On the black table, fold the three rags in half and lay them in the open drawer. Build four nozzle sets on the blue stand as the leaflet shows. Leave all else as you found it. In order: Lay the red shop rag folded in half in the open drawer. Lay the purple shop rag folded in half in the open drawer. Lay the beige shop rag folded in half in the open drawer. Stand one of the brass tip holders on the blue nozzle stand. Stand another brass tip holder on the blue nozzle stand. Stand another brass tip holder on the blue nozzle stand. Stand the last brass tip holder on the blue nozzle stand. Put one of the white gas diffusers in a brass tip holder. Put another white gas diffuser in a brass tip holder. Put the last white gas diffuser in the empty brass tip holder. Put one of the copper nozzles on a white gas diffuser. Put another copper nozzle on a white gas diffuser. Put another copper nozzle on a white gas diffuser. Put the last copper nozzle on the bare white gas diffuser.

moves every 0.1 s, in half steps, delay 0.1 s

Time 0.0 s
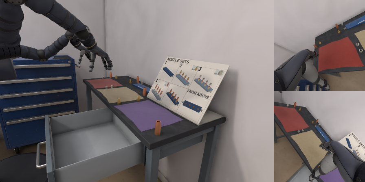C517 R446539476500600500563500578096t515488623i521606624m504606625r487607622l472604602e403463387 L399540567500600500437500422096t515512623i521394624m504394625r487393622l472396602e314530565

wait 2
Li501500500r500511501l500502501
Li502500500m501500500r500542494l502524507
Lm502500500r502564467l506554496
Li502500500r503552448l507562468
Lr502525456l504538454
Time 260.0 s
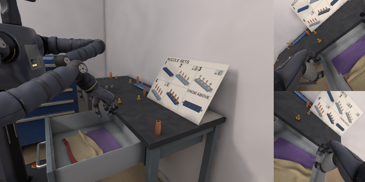C517 R470573405499600500587501550024t515527624i523566625m506567625r490540566l479539560e416548326 L437574455498600499414498450024t515473624i523434625m506434625r490460566l479461560e435503520

R526482590 L534474592e452446593
R519484598501500498500 L529476596
R511488607 L524480599
R506490610 L518482603
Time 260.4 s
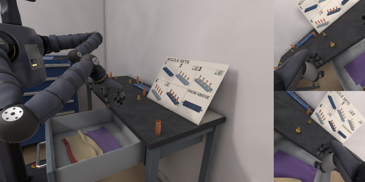C517 R475570425500600500587500550024t515527624i523566625m506567625r490540566l479539560e431553346 L444568475500600500413500450024t515473624i523434625m506434625r490460566l479461560e423495542

R503490607 L514482602
R500492595 L511484598
R499496583 L509484591
R499502568 L507488583
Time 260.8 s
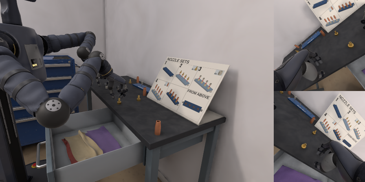C517 R476568447500600500587500550024t515527624i523566625m506567625r490540566l479539560e439554365 L448565497500600499413500450024t515473624i523434625m506434625r490460566l479461560e404495562

R498508556 L507488577
R498516546 L506490571
R496522540 L503490565
R495522528 L501492551
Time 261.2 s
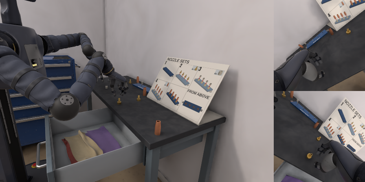C517 R476570459500600500587500550024t515527624i523566625m506567625r490540566l479539560e440555375 L449562513500600500413500450024t515473624i523434625m506434625r490460566l479461560e387497571

R496518517 L499494535
L500498516
hold
R500500500 L500500500
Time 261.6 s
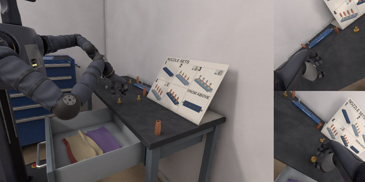C517 R476573462500600500587500550024t515527624i523566625m506567625r490540566l479539560e440556377 L449562519500600500413500450024t515473624i523434625m506434625r490460566l479461560e382499573

hold
R498502501
R500508500
R500518500
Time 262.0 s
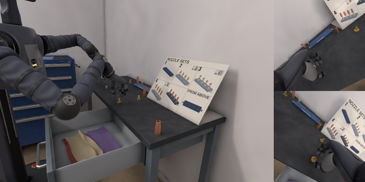C517 R475574462500600500587500550024t515527624i523566625m506567625r490540566l479539560e439557377 L449562520500600500413500450024t515473624i523434625m506434625r490460566l479461560e382499573

R500522500
R499522498
R499522498
R500522500
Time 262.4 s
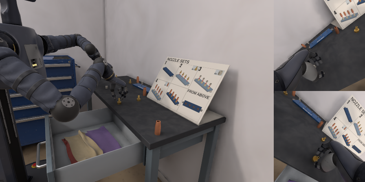C517 R475578462500600500587500550024t515527624i523566625m506567625r490540566l479539560e438559376 L449562519500600500414500450024t515473624i523434625m506434625r490460566l479461560e382499573

hold
R500504500
hold
hold
Rt500506500i500495500m500495500
